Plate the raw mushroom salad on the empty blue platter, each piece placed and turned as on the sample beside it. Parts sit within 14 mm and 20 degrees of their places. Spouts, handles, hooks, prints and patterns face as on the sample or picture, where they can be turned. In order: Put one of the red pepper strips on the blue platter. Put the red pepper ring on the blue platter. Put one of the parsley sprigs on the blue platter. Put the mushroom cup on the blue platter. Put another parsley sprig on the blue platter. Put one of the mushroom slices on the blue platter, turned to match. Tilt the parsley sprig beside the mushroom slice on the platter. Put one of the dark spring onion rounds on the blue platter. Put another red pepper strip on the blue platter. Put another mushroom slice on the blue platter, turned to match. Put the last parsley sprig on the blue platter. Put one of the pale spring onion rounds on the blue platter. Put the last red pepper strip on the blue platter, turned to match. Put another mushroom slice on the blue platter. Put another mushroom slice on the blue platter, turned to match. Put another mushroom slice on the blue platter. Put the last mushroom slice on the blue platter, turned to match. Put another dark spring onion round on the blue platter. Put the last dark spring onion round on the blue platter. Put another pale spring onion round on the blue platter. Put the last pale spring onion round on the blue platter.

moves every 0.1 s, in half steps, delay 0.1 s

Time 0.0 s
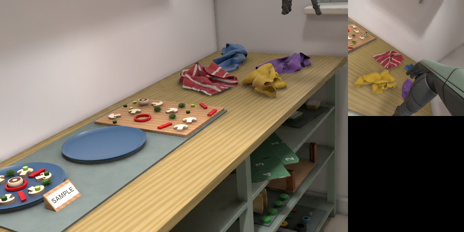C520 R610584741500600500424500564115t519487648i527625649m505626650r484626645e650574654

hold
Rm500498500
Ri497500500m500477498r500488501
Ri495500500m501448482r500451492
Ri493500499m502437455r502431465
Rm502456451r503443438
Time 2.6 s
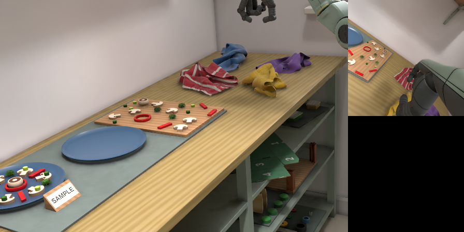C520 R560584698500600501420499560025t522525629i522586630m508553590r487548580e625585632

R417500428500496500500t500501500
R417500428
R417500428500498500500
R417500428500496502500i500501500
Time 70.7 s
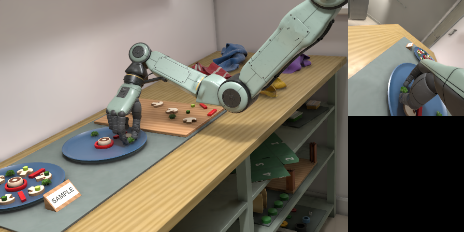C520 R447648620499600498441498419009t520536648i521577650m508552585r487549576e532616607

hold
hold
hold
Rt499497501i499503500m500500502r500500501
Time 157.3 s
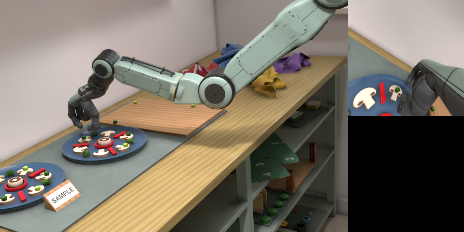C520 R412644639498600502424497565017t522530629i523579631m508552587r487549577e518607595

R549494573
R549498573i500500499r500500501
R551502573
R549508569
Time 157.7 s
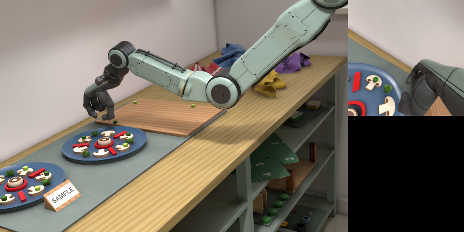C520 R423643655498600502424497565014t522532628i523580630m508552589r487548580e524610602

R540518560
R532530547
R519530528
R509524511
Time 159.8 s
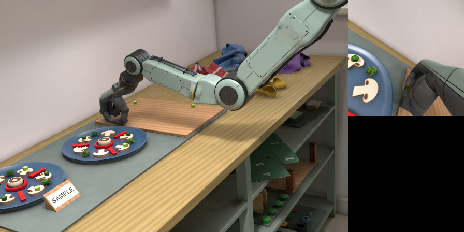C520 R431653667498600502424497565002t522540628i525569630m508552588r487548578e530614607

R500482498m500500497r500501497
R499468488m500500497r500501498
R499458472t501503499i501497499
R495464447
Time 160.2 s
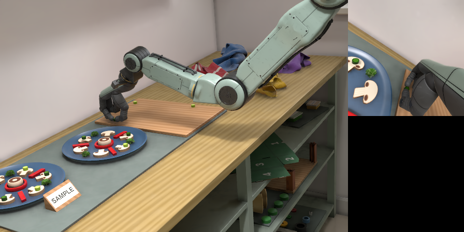C520 R431649666498600502424497565001t522540629i524569631m508552584r487549574e530614607

R495476425
R495488411
R493494409
R495500407
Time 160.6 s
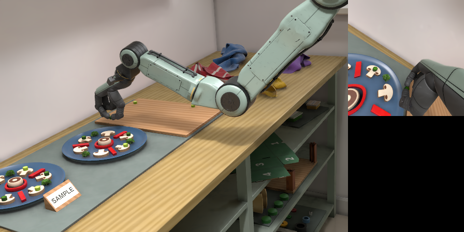C520 R430643651498600502424497565001t522540629i525568631m508552582r487549574e530617599

R495502407i500497499m500501499r500500499
R493502407t500503499r500501498
R493500407m500500498
R495500407
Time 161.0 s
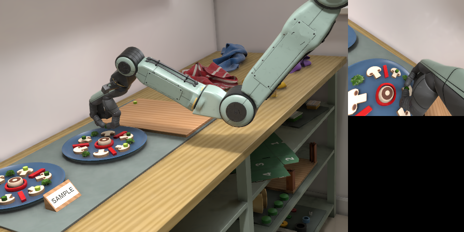C520 R428643630498600502424497565001t522540629i525568631m508553582r487550573e531621589

R495502407m500500499
R494506413
R496514421
R496524441
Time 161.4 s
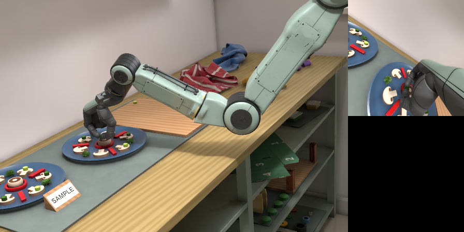C520 R427644610498600502424497565001t522540629i525568631m508553580r487550572e532623580

R498532464
R500530484498500500500
R498520496m500500501
R500510500r500500501
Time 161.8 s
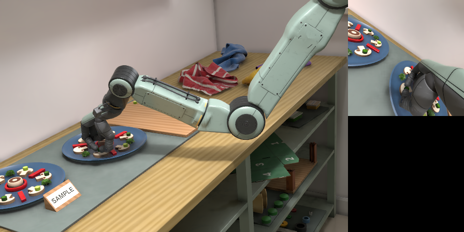C520 R426650601498600502424497565001t522540629i525568631m508553580r487550572e533624576

Rm500500501
Rm500500501
hold
Rt500502499i500498499
Rt500501500i500499500
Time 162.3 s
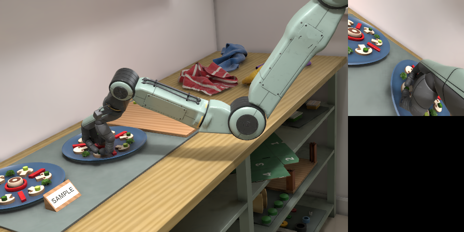C520 R426651601498600501424498565001t522540629i525568631m508553582r486550573e534624576

R500502500t500499500i500501500
hold
Rt500499500i500501500m500500499
R500498500t500499500i500501500
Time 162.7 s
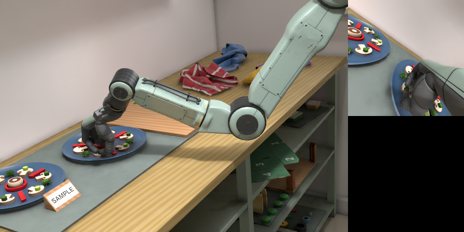C520 R426652601498600501424498565003t522539629i525569631m508553582r486550573e534624576

R500496500t500497500i499504500
R500488500t500494500i499509500m500500503r500499502
R500478504t501493501i499509499m500500506r500499504
R502468520t500496500m500500506r500499505
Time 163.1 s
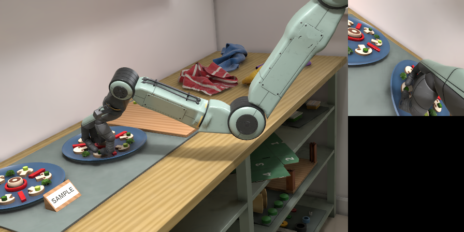C520 R426650601498600501424498565008t522536629i524574631m508553582r487550573e533624576

R506462541t500500499m500500505r500499504
R511470567t500501499r500499503
R513484590
R516496602r500500501
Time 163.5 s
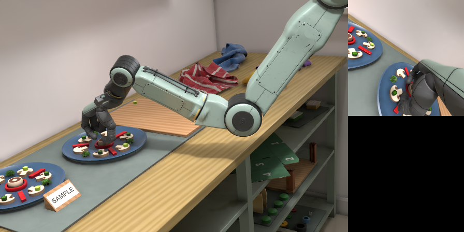C520 R428643609498600502424497565014t522533629i523580630m508553589r487548579e532623580

R518498604
R518500604
R516500604
R516498606
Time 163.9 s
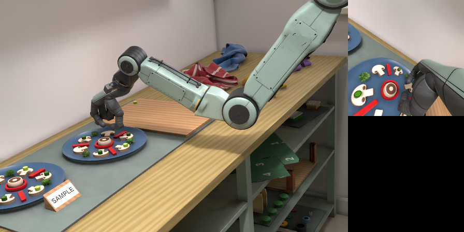C520 R431643632498600501424498565014t522533628i523580630m508553589r487548580e533622590

R518498606
R518500604
R516500604
R516500604
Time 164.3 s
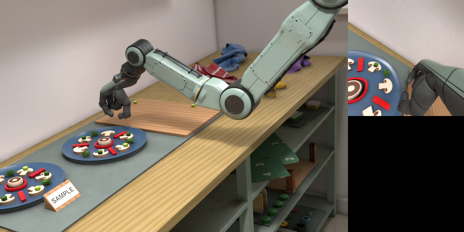C520 R435643655499600501424498565014t522533628i523580630m508553589r487548580e533618602

R518498604
R518500604
R518500604
R516498604
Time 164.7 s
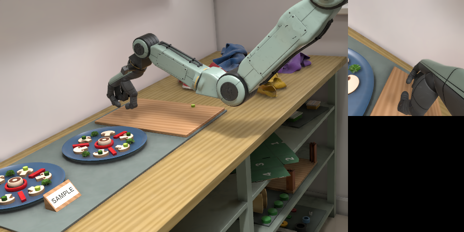C520 R439643678499600501424498565014t522533628i523580630m508553589r487548580e532612614

R516498604
R516502604
R517506598
R512516582
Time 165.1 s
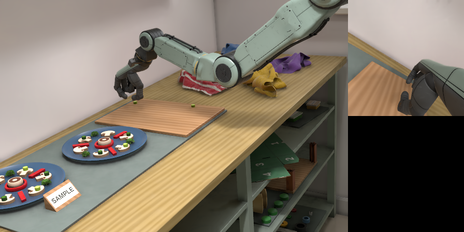C520 R443643702499600501424499565014t522533628i523580630m508553589r487548580e531601627

R510528561
R505530533
R501524512
hold
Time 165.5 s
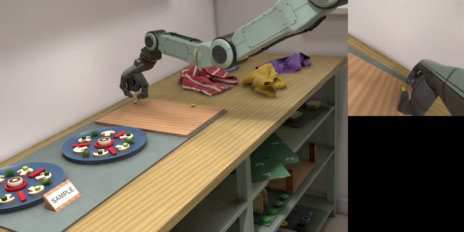C520 R445648716499600501424498565014t522533628i523580630m508553589r487548580e531591636

R498502500
hold
hold
R496512496t500501500i500499500
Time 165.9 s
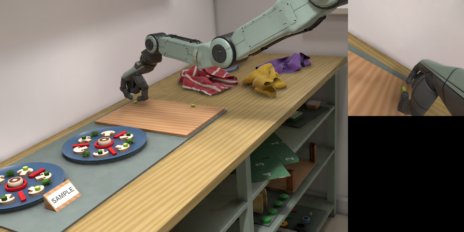C520 R445650716498600501424498565014t522533628i523580630m508553589r487548580e531591636

R495520493t500505500i500496500
R494518495
R498508498i500496500
R500502498i501496500
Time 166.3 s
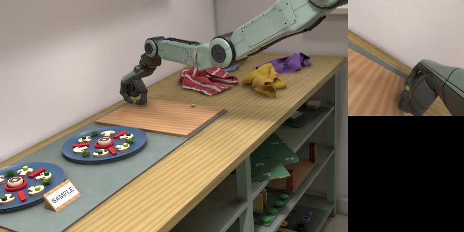C520 R444653715498600501424498565008t522537628i524576630m508553589r487548580e530591636

Rt500501500i501496500
Rt500502500i500496500
Rt500502500i500496500
Rt500503500i500496500
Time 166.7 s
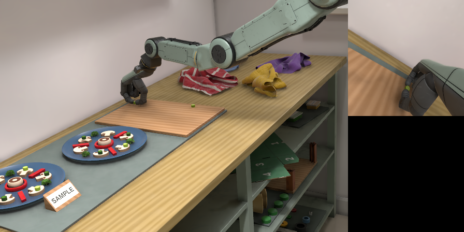C520 R444653715498600501424498565003t522539628i524571630m508553589r487548580e530591636

Rt500503500
Rt500499500i500500501
Rt500501499i500498499m500500498r500500498
R500494500m500500496r500500496
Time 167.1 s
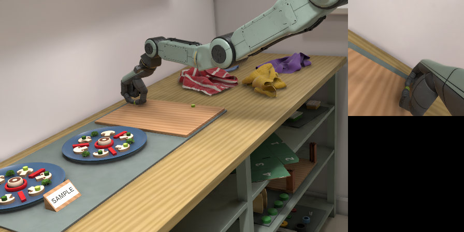C520 R444653715498600501424498565002t522540629i524569631m508553589r487548580e530591636

R500482498t500503499i500497499
R497468490m500500496r500500496
R493460473t500503499m500500496r500500497
R487464446m500500496r500501497
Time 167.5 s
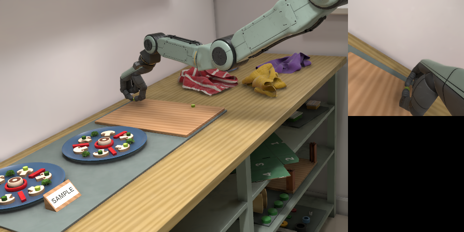C520 R444648713498600502424497565001t522540628i524568631m508553584r487548574e531592635

R482474422r500501498
R477488405t501503499m500500498r500501498
R476496397
R474502393
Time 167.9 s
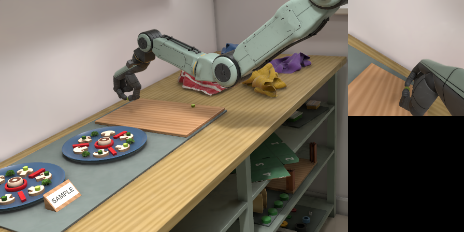C520 R440643696498600502424497565001t522541628i524568631m508553580r487550572e531602625

R474502393
R475502391
R474500393
R474500393
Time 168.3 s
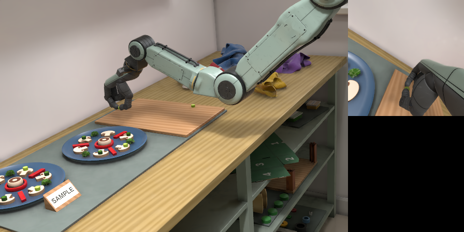C520 R434643672498600502424497565001t522541628i524568631m508553580r487550571e531611612

R476502397
R479508406
R482514420
R486524442
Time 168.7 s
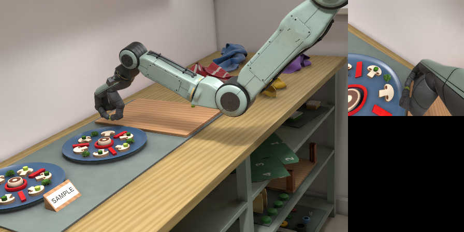C520 R429644651498600502424497565001t522541628i524568631m508553580r487550571e530616600

R491534465
R496530483
R498520496
R500510500i501497498r500501500
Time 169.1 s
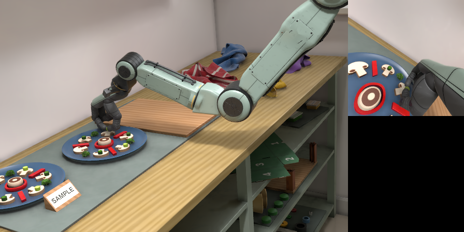C520 R427650644498600502424498565001t522541628i524568631m508553580r487550571e530618596

hold
hold
hold
hold
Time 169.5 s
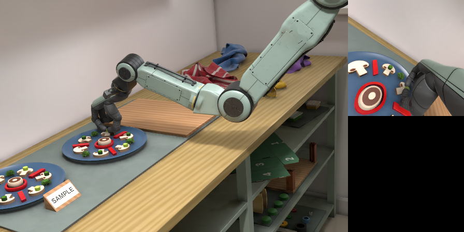C520 R427651644498600501424498565001t523541628i525568630m508553580r487551571e531619596

hold
R502500502
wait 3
Rt500501500i500498500
Rt500499500i500499500
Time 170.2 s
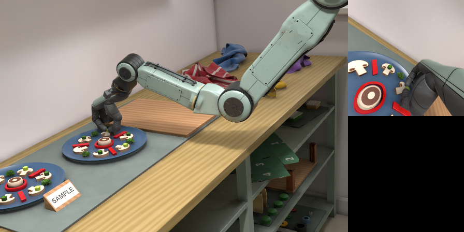C520 R427651644498600501424498565001t523541628i525568630m508553580r487551571e531619596

R500502500i500501500
Rt500499500
R500498500t500499500i500502500
R500494500i500502500
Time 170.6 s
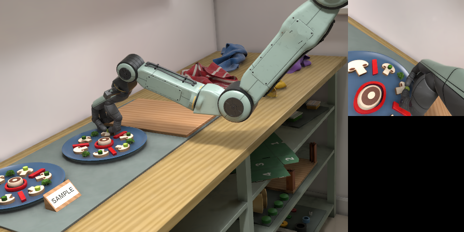C520 R427652644498600501424498565002t522539629i525569631m508553580r487551571e531619596

R500488500t500495500i499505500m500500501
R504480500500498500500t500492502i499509500m500500505r500499504
R517468510500496500500t500495500i499508500m500500507r500499506
R534462523500494500500m499500506r500499506
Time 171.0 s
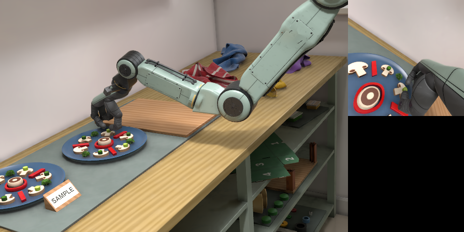C520 R428648644498600502424498564012t522533630i524577631m508553583r487550574e531619596

R555470536500494500500m499500504r500499504
R572484547500494500500m500500503
R579494552500492500500r500499502
R581500554498492498500m500500501r500500501
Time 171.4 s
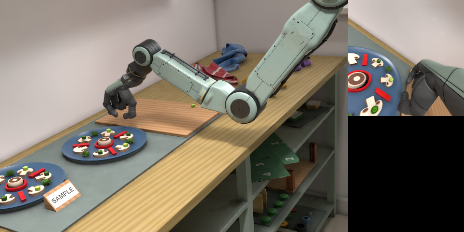C520 R441643653498600502421497561014t522533629i524580631m508552589r487548579e537622599

R579500554498492498500
R579500552500492500500
R581502552500492500500
R581500554500492498500
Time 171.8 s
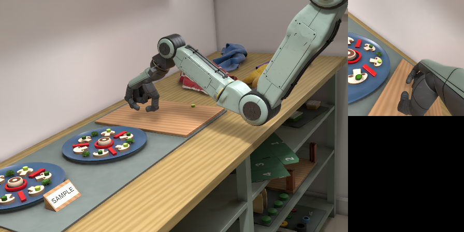C520 R459643664497600502417497555014t522533629i524580631m508552589r487548580e547626604

R579500554500494498500
R579500552500494498500
R581500552498492500500
R581500554500492500500
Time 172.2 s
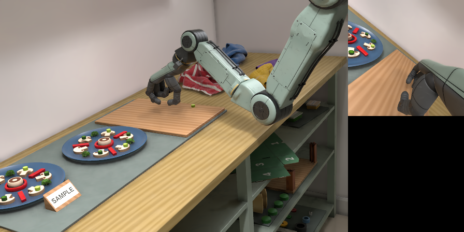C520 R477643676498600502414497551014t522533629i524580631m508552589r487548580e556629608

R579502554500492498500
R577506552500492498500
R564518542500494500500
R549530531500494500500
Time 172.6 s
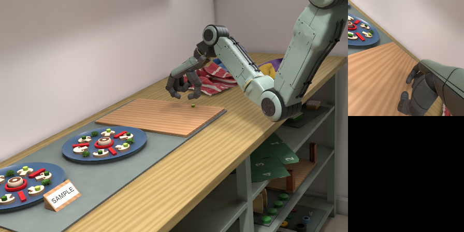C520 R494644687497600502411497545014t522533629i524580631m508552589r487548580e564629613

R530530519
R513524509
R502514502
hold
